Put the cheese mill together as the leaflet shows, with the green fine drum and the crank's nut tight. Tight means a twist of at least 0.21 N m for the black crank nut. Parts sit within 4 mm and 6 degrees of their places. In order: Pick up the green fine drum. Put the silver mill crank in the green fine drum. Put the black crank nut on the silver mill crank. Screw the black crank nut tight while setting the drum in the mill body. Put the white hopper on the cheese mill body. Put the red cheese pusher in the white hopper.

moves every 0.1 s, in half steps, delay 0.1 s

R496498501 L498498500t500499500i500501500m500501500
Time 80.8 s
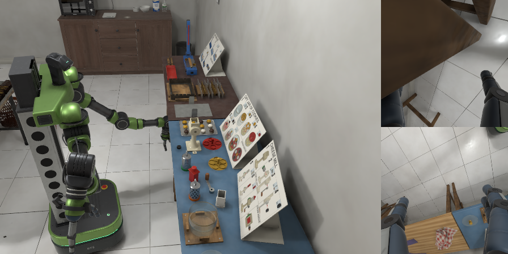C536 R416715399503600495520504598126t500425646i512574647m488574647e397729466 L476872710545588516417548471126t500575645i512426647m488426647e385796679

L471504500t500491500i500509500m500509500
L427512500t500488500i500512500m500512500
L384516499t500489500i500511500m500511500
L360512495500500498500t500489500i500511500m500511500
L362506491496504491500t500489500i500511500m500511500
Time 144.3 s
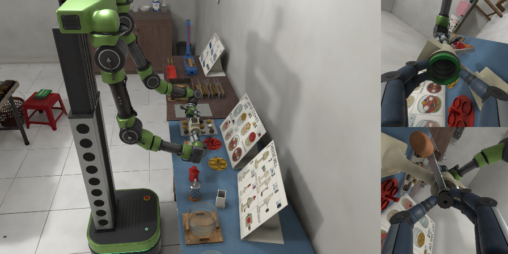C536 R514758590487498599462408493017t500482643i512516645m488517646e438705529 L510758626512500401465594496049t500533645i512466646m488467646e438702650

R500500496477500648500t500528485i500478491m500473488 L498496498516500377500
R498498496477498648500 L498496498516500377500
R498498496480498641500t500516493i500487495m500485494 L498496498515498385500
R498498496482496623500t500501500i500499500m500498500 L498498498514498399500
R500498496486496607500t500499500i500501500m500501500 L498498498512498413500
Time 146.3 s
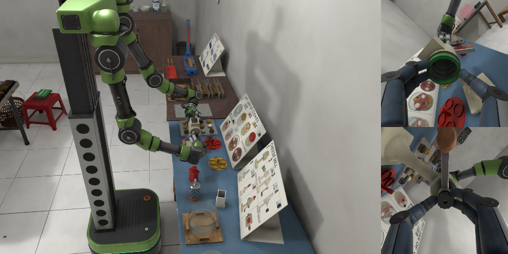C536 R514758590486500599429430490018t500482644i512517645m488518646e433706529 L510758626513500401436577492049t500533645i512466646m488467646e447698653

R498498496484502625500i500479491m500474488 L500496498514500395500
R498500496480502641500t500528485 L500496498516500383500
R500500496479500647500 L498496498516500379500
R500500496479500651500 L498496498516500377500
R500498496479498651500 L498496498516498379500
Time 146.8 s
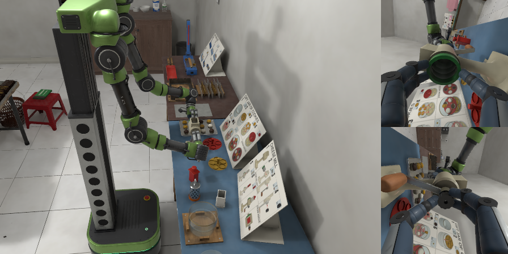C536 R514758591488498599507400499017t500483643i512516644m488518646e446704530 L510758626512500401503600500049t500533645i512466646m488467646e431704647

R498498496478496636500 L498498498515498389500
R501498494482496619500 L498498498513498403500
R501498494484496605500 L498498498512498415500
R501498494488498583500 L498498498508498432500
R501498494492498555500 L500500498505498456500
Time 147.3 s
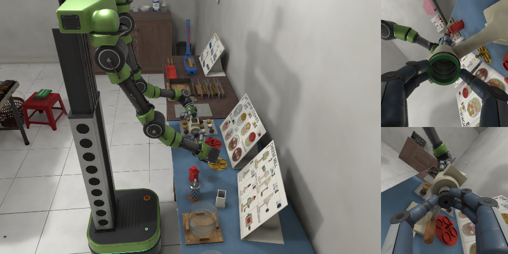C536 R514758591488499599580441509017t500483643i512516645m488517646e468695531 L510758626512500401568573508049t500533645i512466646m488467646e423706644

hold
R500500496497498512500
hold
hold
hold
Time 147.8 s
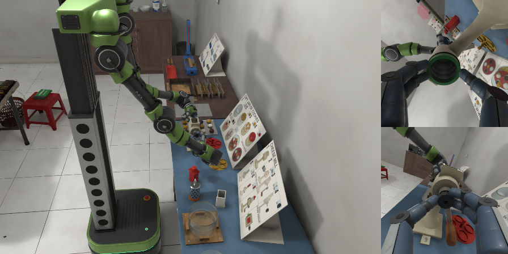C536 R514758591488499599589455510017t500483643i512516645m488517646e474692532 L510758626512500401577563510049t500533645i512466646m488467646e422706644

Rt500523489i500483493m500479491
Rt500509497i500493498m500492497
Rt500499500i500501500m500501500
Rt500498500i500502500m500502500
R498500496i500502500m500502500
hold
R498498498500500498500m500501500 L498498498500500502500
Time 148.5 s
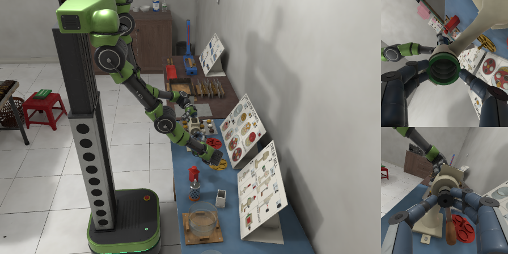C536 R514758590488499599589456511023t500480644i512519645m488520646e474692532 L511758626512500401577563509049t500533645i512466646m488467646e423706644

R498498498503500472500 L498498498497500522500
R498500498507500442500t500500499 L498500498495500548500
R496500498509500419500 L498500498492500568500
R496498500514502395500 L498500498490500587500
R496498500516502375500i500499499 L498500498488500603500
